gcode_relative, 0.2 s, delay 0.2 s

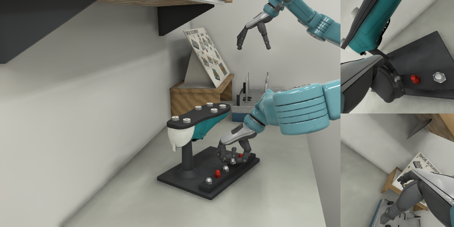R 532 -196 353, 0 0 -100, 100 0 0, 96, tips 15 -12 123, 21 106 124, 4 106 125. L 477 248 34, 0 0 -100, -93 -37 0, 5, tips 18 -32 107, 19 -60 108, 6 -44 65. Base. Camera 197 1125 470, 47 -84 -28, -88 -48 -5

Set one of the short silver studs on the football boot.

T2 G91 G1 X-8.8 Y0.9 Z34.4 A-0.1 B0.2 C3.9 S0.0
T2 M100 (middle) 0.0 -1.0 -1.5
